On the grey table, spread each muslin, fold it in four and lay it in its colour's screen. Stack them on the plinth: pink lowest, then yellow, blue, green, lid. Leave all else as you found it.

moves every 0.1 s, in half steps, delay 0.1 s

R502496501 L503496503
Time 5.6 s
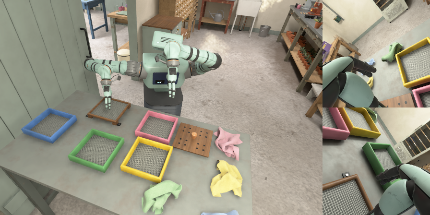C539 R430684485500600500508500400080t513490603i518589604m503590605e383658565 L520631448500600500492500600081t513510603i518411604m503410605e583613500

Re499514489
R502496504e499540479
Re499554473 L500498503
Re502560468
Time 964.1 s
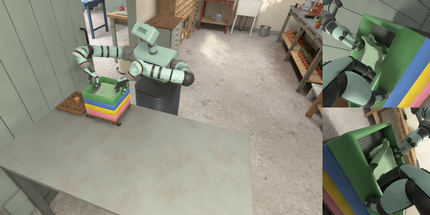C539 R402668507487593466595501468006t514530604i518548605m504549605e372645596 L448667491488593466595501467006t513469604i518451605m504450606e547637490

hold
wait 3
R502496501 L502496501
hold
L502498501
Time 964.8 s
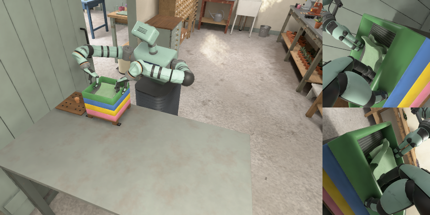C539 R402668507487593466595501468006t514530604i518548605m504549605e372645596 L448667491488593466595500467006t513469604i518451605m504450605e547637490

hold
L502496501
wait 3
Rt502519492i498488495m500494497 Lt503474488i498516493
Rt501506498i499496499m500498499 Lt502482493i499511496m500506497
Rt500499500i500501500m500501500 Lt501496498i500501499m500499499
Rt500499500i501501500m500502500 Lt500506500i501495500m500495499
Rt500499500i501502500m500502500 Lt500507500i500495500m500495500
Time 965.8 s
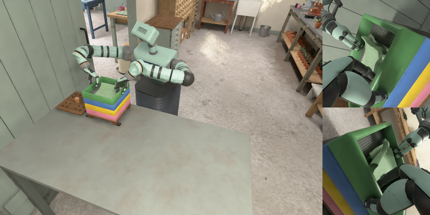C539 R402668507487593466595501468008t513528604i518549605m504550605e372645596 L448667491488593466595500467007t513470604i517450605m504450605e547637490

Rt500498500i501502500m500503500 Lt500507500i500495500
Rt500495500i500506500m500505500 Lt500504500i500498500
Rt500495500 Lt500501500
Ri499504500
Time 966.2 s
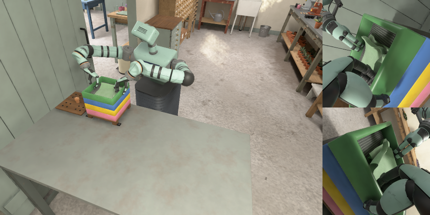C539 R402668507487593466595501468014t513526604i519552605m504553605e372645596 L448667491488593466595500467019t513477604i518445605m504445605e547637491

Lm500501500
hold
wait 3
R502492501 L503492503
R502484501 L503486503
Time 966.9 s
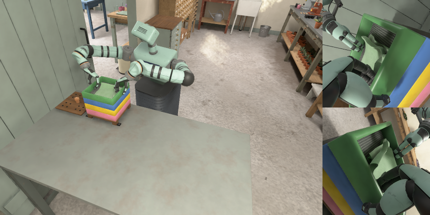C539 R402668507487593466595501468021t513522604i518556605m504556605e372645596 L448667491488593466595500467019t513477604i517445605m504446605e547636491

R503476503 L502478501
R503470503 L500470503
R500466503 L502466504
R500464503 L503466503
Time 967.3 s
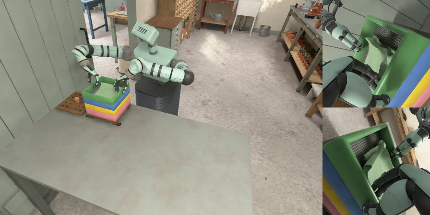C539 R402663507487593466595501468021t513522604i518556605m504556605e373643595 L448662491488593466595500467019t513476604i517445605m504446605e547634491

R502466501 L502464501
R503466503 L502466501
R503474503 L502474501
R502480501 L502480501
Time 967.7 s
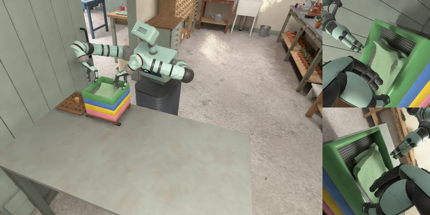C539 R401656507487593466595501468021t513522604i518556605m504556605e374640594 L449656491488593466595500467019t513476604i517445605m504446605e546632492

hold
hold
hold
R503496503
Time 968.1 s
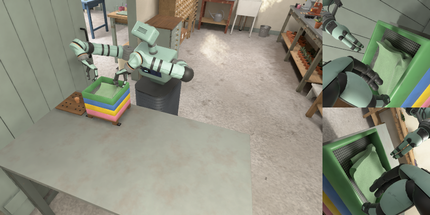C539 R401654507487593466595501468021t513522604i518556605m504556605e374639594 L448654491488593466595500467019t513476604i517445605m504446605e546631492

R500496503500502497500t500497500i500503500m500503500 L503496503
R493496505501508496500t500492500i500508500m500509500 L509496502502500501500
R484496507502514494500t500486500i500514500m500514500 L517496501504500501500
R474494510503522493500t500487500i500513500m500513500 L527494499504502501500
R467492512506528489500 L531492497504502501500
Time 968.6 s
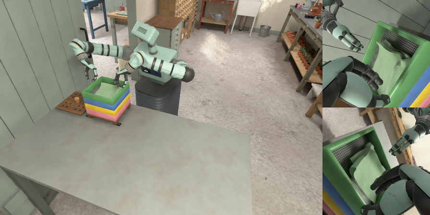C539 R399654508488594468592498460039t513514604i518566606m504566605e373639597 L451654491487594468595502467019t513476604i517445605m504446605e549631492

R466492511507528488500 L532492498507500501500
R464494512506528489500 L532494498507500501500
R464494512506530489500 L534496496506502499500
R464494512506530489500 L534494496506502499500
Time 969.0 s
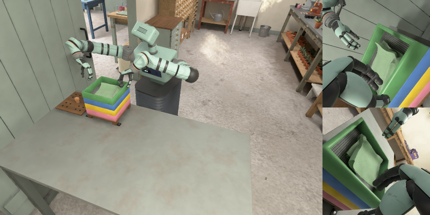C539 R392653510490596475582493444051t513507604i518572605m504571605e372639600 L457653490486595471594504467019t513476604i517445605m504446605e554632493

R464496512506530489500 L532494498507500501500
R467502512506530489500 L532496498506500502500
R471508510505532491500 L532500498506502502500
R475514508504532495500e499496520 L533502501506502502500
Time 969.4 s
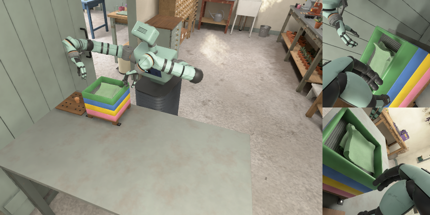C539 R384654513494598481566490426051t513507604i518572605m504571605e371638605 L464653489485596476594506466019t513476604i517445605m504446605e561634493

R474518507504530495500 L534504499506500502500
R475518508505530494500 L532502498504500501500
R475520508505532494500 L532502498504500501500
R475520505505532494500 L531502500506500502500
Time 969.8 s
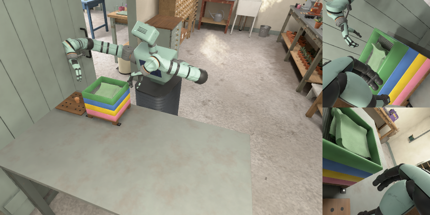C539 R377659515495599487543490410051t513507604i518572605m504571605e370638611 L471654489483597480594509466019t513476604i517445605m504446605e570636495

R477518507505530494500 L531504500506502502500
R475520508507530495500 L532502498506502502500
R475520508505532497500 L532502498506500502500
R475520508504532495500 L531504500504500501500
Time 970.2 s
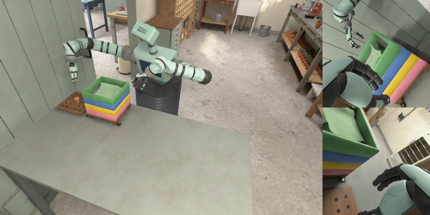C539 R372663516497600492523493403051t513507604i518572605m504571605e370638613 L477655488482597484593512466019t513476604i517445605m504446605e575637497

R479528506504532495500 L528504500504502501500
R485540503505532497500 L526504500506502502500
R490550502505530497500 L523504500
R493556502504530498500 L523504500504502501500
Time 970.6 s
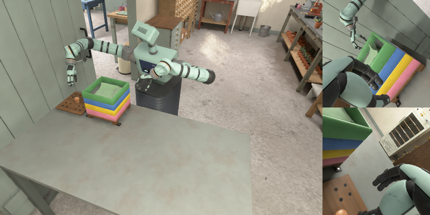C539 R367670517499600496498496400051t513507604i518572605m504571605e370639615 L483656488480597488593515465019t513476604i517445605m504446605e581638500

R494558501503532500500 L522504502507502501500
R494558501504532498500 L520504504
R497544500503524497500e497504487 L516502503503500500500
R499528502501516498500 L512500502503502500500
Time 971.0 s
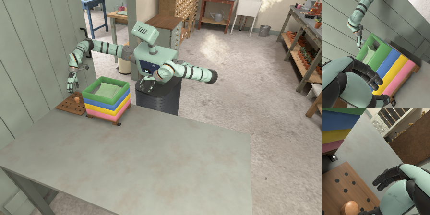C539 R365684517500600499474499403052t513507604i518572605m504571605e369641614 L488658488479597491592517465019t513476604i517445605m504446605e585639502

R499512502
R502502501500502500500 L503498503502500501500
hold
hold
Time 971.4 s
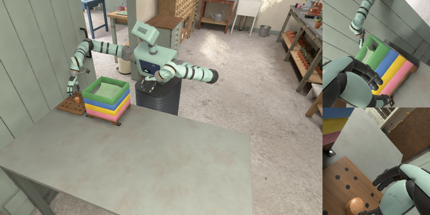C539 R365688517501600500467500406052t513507604i518572605m504571605e369641614 L489659488479597493592518465019t513476604i517445605m504446605e586639503

R500504503
R500512503
R500520503500500503500
R500526503
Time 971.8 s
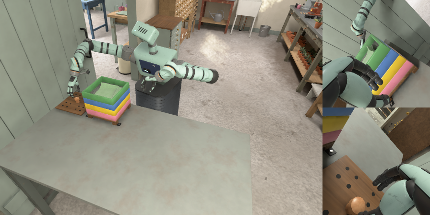C539 R365690517501600500467500406052t513507604i518572605m504571605e369642614 L489659488479597493592518465019t513476604i517445605m504446605e586639503

R502528504
R502528504
R500526503
R500528503
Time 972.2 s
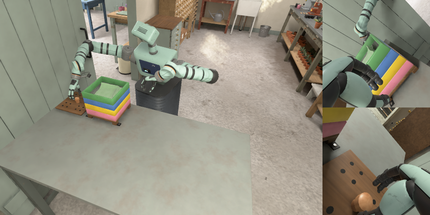C539 R365697517500600500467500406052t513507604i518572605m504571605e368645614 L489659488479597493592518465019t513476604i517445605m504446605e586639503

R502528501
R502526501
R502520501
R502512501
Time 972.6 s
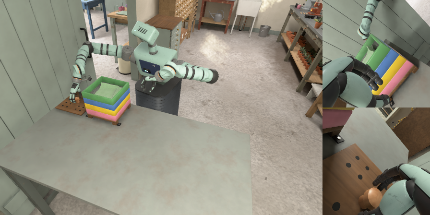C539 R365704517500600500467500406052t513507604i518572605m504571605e368647613 L489659488479597493592518465019t513476604i517445605m504446605e586639503

R500504503
hold
hold
hold
